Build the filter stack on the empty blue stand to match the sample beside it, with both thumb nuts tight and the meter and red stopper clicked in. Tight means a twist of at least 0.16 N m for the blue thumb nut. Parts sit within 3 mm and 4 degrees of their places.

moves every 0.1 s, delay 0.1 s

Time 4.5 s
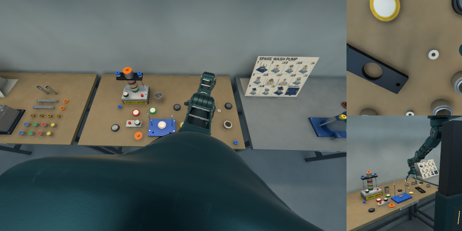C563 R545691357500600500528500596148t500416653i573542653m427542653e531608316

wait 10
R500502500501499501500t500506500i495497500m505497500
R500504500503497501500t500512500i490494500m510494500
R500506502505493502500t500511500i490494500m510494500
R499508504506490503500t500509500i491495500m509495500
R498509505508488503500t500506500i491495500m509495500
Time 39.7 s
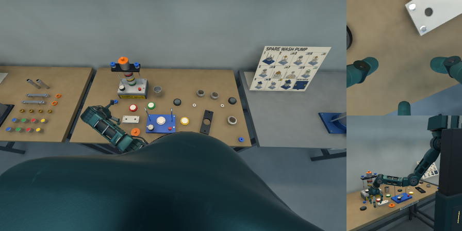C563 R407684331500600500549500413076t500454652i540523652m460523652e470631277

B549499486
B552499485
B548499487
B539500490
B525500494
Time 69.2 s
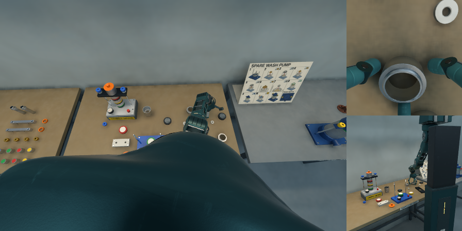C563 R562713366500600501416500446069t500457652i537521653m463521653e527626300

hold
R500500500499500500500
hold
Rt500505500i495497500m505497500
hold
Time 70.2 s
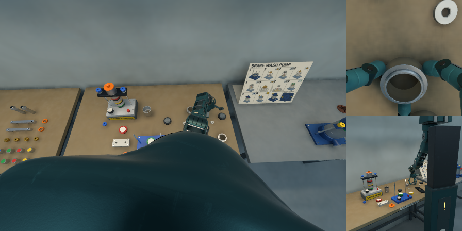C563 R562713366500600500416500446054t500464653i530518653m469518653e527625301

Rt500505499i494496498m507496498
Rt500509497i488493495m512493495
Rt500512496i484491494m516491494
R500499500
R500497500i486492495
R498489499
R492479496500498500500
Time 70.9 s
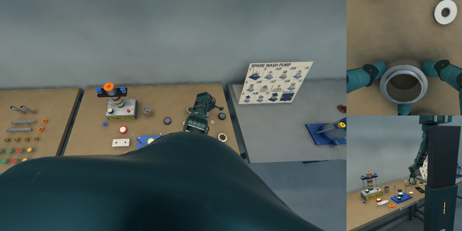C563 R562712366500600500416500446051t500466652i529517652m471517652e527625300

R483471491500496500500
R474466487500495500500
R466466483500494500500
R461469480500492500500
R458471479499491500500
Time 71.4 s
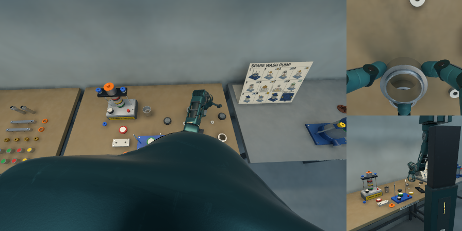C563 R551697360501600500420501440051t500466652i529517652m471517652e519636286

R457473479499490501500
R457474479499489501500
R457474478499488501500
R457474478499488501500
R456474477499487500500
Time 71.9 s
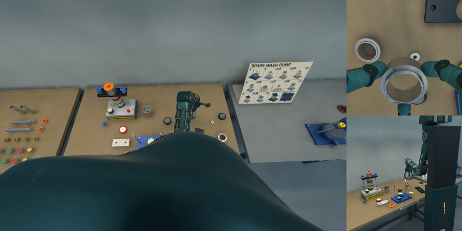C563 R528681348501600500433501425051t500466652i529517652m471517652e511643272

R456476476500486500500
R456477476500485501500
R456478476499485501500
R455479476499485501500
R455480476499485501500
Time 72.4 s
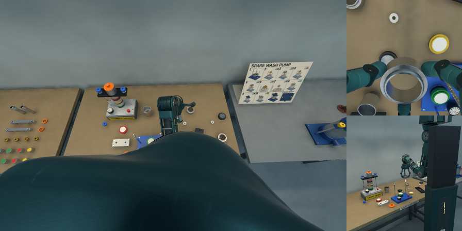C563 R504668335501600501455501411051t500466652i529517652m471517652e506645263

R454482475499485500500
R453487474499486500500
R454495473499487501500
R458504473499488501500
R467514473499489501500
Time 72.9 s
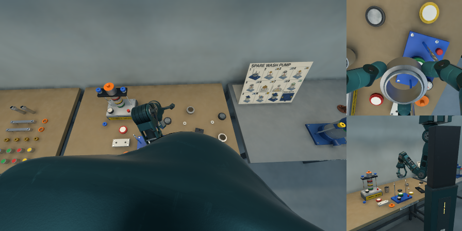C563 R480660320501600501481501402051t500466652i529517652m471517652e502645259

R477526475499490501500
R488537478500491501500
R496544483500492501500
R500548490500494501500
R501547496500496501500
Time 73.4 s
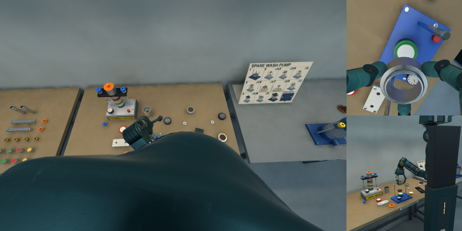C563 R469676308501600500500500400051t500466652i529517652m471517652e510646247

R500539502500497500500
R500527504
R500513503
hold
hold
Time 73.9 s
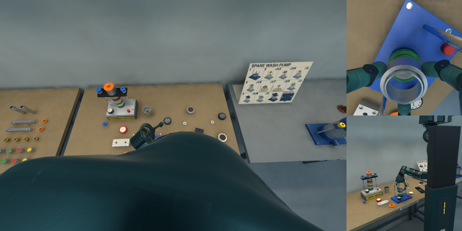C563 R469694307501600500504500400051t500466652i529517652m471517652e514646242

hold
R500503499
R500507498
R500510499
R500511500
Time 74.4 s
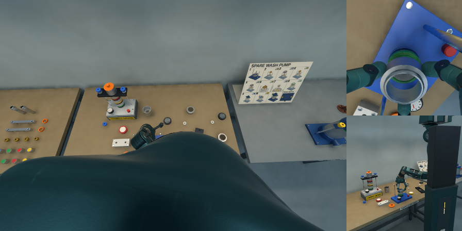C563 R469695307501600500504500400051t500466652i529517652m471517652e514646242

R500510500
R500508500
R500505500
R500503500
R500502500
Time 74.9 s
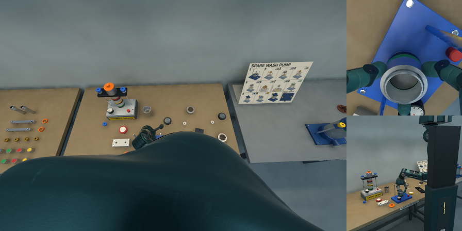C563 R469700307501600500504500400051t500466652i529517652m471517652e515646241

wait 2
Rt500506499i493496498m507496498
Rt500501500i500500501m501500500
R500500499t500499500i501500500m499500500
Rt500498500i501501500m499501500
Rt500498500i502501500m498501500
Rt500498500i502501500m498501500
Rt500492500i507504500m493504500
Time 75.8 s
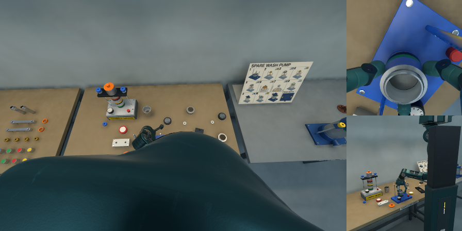C563 R469700307501600500504500400057t500463653i531518653m468518653e515645241

Rt500491500i508505500m492505500
hold
hold
hold
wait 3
R500492500500501500500
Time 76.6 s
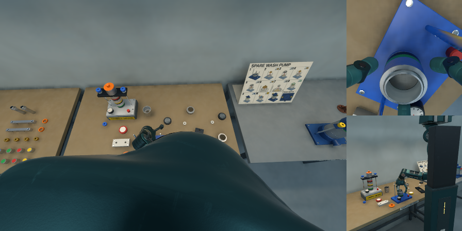C563 R469700307501600500504500400075t500454653i540523653m460523653e515645241

R500478498500503501500
R501464497500505500500
R503453497500506500500
R507447499500507500500
R513447500499508499500
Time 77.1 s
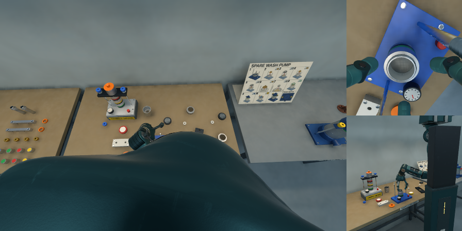C563 R470686306500600501498501400075t500454653i540523653m460523653e514646242

R520450504499509499500
R528455510499509500500
R536465515499509500500
R544476520499509499500
R549489523500508499500
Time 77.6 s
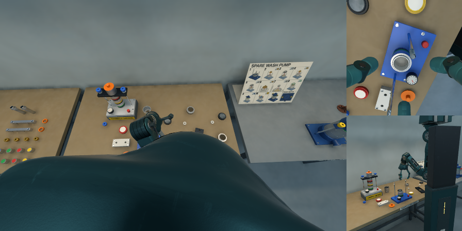C563 R482661310499600500481500402075t500454653i540523653m460523653e507646250

R550502524500508499500
R550510523500508499500
R550514522500508499500
R549516522501509499500
R549517522501509499500
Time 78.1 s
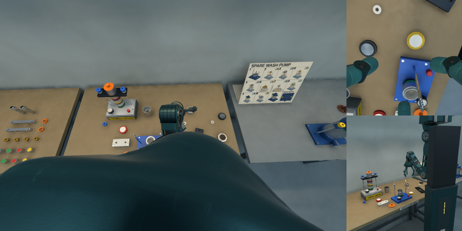C563 R509661322499600499467499406075t500454653i540523653m460523653e508646255

R549518522501509499500
R550518521501509499500
R550517521500509499500
R550516522500509499500
R549516522501510499500
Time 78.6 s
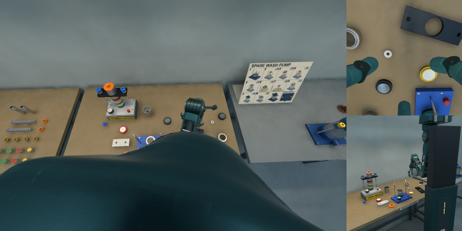C563 R536671334499600499451499413075t500454653i540523653m460523653e513645263

R549516521501510499500
R550516521501509499500
R550516521501508498500
R550516520500508499500
R550516520500507499500
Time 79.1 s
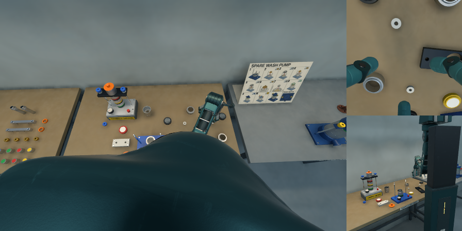C563 R562679345499600500437499422075t500454653i540523653m460523653e523640275

R550516520501506499500
R550516520501506499500
R545514519501505499500
R537511515501504499500
R524508510501503499500
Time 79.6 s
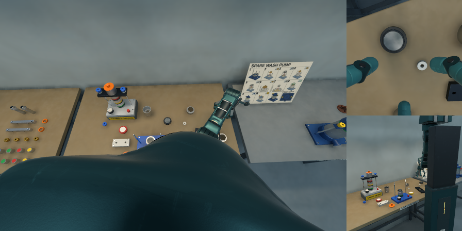C563 R589687356499600499428499430075t500454653i540523653m460523653e538629290

hold
R502501501
hold
hold
R500502500
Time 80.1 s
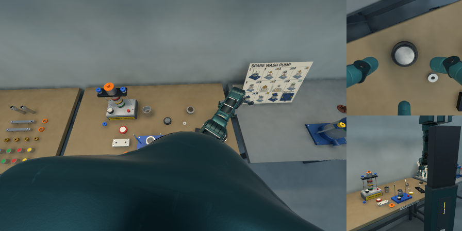C563 R595689359500600500427500432075t500454653i540523653m460523653e543624294

R500509500e499510500
R499517500e499519500
R499523500e500522500
R500525500e500520501
R500523500e500519501
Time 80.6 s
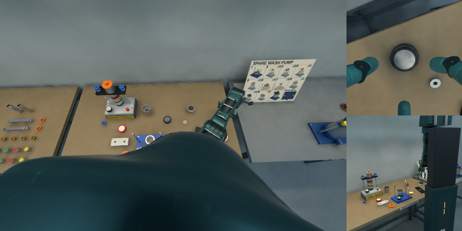C563 R595690359500600500427500432075t500454653i540523653m460523653e543624294

R500518500e500519500
R500511500e499519500
R500504500
hold
hold
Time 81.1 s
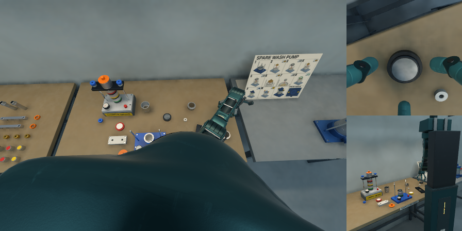C563 R595689359500600500427500432075t500454653i540523653m460523653e543624294

hold
hold
R499507499t500501500i499499500m501499500
R498513499t500509499i488493498m511493498
R498519499t500502500i498499500m502499500
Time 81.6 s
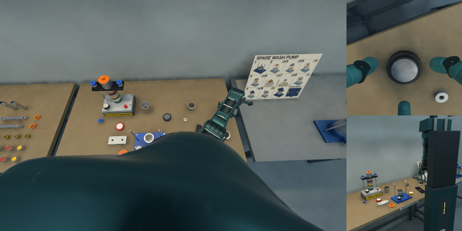C563 R595691358500600500427500432074t500454653i539523653m461523653e543624294

R499520499t500509499i489494498m511494498
R500515499t500498500i504502500m497502500
R501508500500500499500m497502500
Ri506503501
Rm497502501
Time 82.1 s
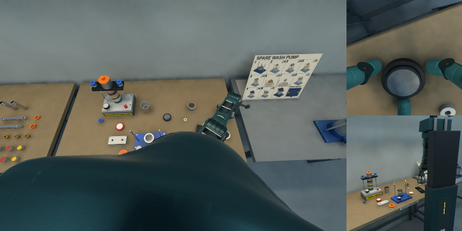C563 R595699358500600500427500432065t500458652i535520652m465520652e544623295

Ri503502501
Rm498501501
Rt500502501i499499501m501499501
Rt500504500i496498500m504498500
Rt500505500
Rt500505500i495497500m504498500
Rt500505500i496497500m504498500
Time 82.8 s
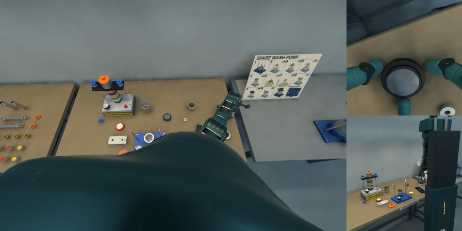C563 R595698358500600500427500432061t500461652i534520652m466519652e544623295

Rt500505500i496498500m504498500
Rt500505500i496497500m504498500
Rt500499500i496498500m499500500
Rt500502499i497498499m502499499
Rt500505498i494497498m506496498
R499502500
R499500500
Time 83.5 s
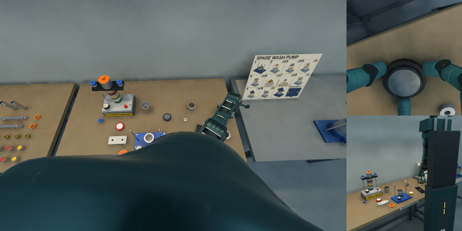C563 R595698358500600500427500432054t500466652i530517652m468518652e544623295

R499498500m505497499
hold
hold
hold
R501497500
R501491500e500492500
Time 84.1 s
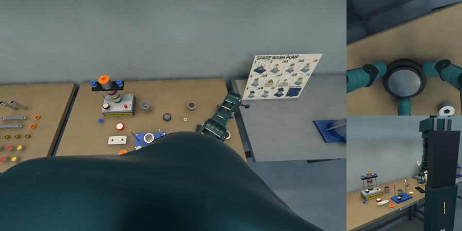C563 R594698358500600500427500432054t500466652i530517652m468518652e543623295

R500484500e501482501
R500477500e500478500
R499473500e499480499
R499474500e499481499
R500478500e500480500
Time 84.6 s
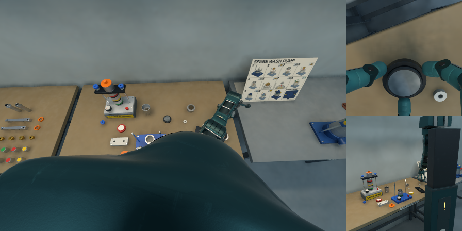C563 R595697358500600500427500432054t500466652i530517652m468518652e543623295

R500481499e501479500
R500481500e501478501
R500484500e501477502
R500491500e501484502
hold
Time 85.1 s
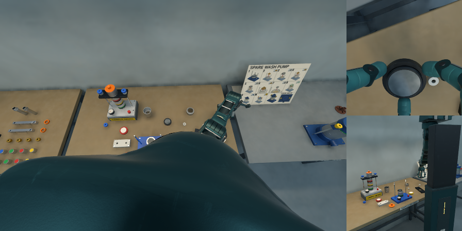C563 R594697358500600500427500432054t500466652i530517652m468518652e543623295

hold
hold
Rm505496499
hold
R492497498500499500500
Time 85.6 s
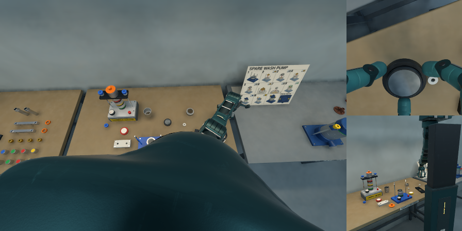C563 R595698358500600500427500432054t500466652i530517652m468518652e543623295

R480493495500497500500
R466489492500496500500
R456486490500494500500
R450485489500493501500i496498499m505496499
R449485488499492501500m505496499
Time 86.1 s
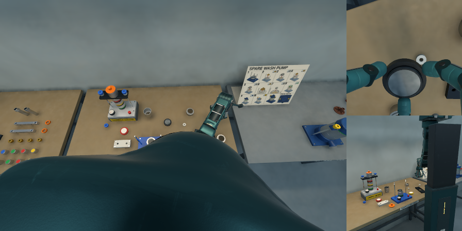C563 R578693354501600501432501427053t500466652i530517652m468518652e533633286

R449485488499492500500m505495499
R449485487499492501500m505495499
R448485487499491501500m505495498
R449485487500491501500m505495498
R448484487500491501500m505495498
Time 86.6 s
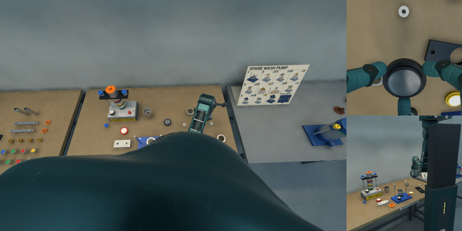C563 R550684347501600500445501417053t500466652i530517652m469518652e519642273

R448484487499491501500m505496499
R449485487499491501500m505496499
R449486487499492501500m505496499
R448486486499492501500m505495498
R448487486500491501500m505495498
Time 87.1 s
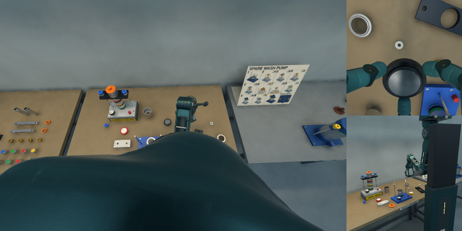C563 R522676339501600500459501409053t500466652i530517652m469518652e510645264

R448487485500491501500m505495498
R449487483499492501500m505496499
R450487482499491500500m505496499
R450488480499491500500m505495499
R450490477499491501500m505495498
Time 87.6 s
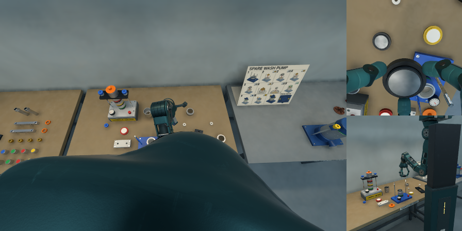C563 R494668330501600501475501403053t500466652i530517652m469518652e506645259

R452494475499490501500m505495498
R457501473499490501500m505495498
R463510471500490501500m505495498
R473520472500490501500m505495498
R484530474499491501500m505495499
